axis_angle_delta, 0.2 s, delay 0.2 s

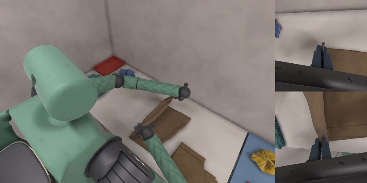R 422 1 138, 24 52 -82, 0 -84 -54, 5. L 846 -29 189, 39 46 -80, 0 -87 -50, 3. Base. Camera 17 -349 1124, 51 45 -73, 66 -75 0

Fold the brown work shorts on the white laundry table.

right position: 0.0 -4.8 -2.1; rotation: 1.00 0.03 0.03 8.8; gripper: 0.0
left position: -0.1 -7.5 -3.1; rotation: 1.00 -0.05 -0.03 8.3; gripper: 0.1
base: 0.0 0.0 0.0
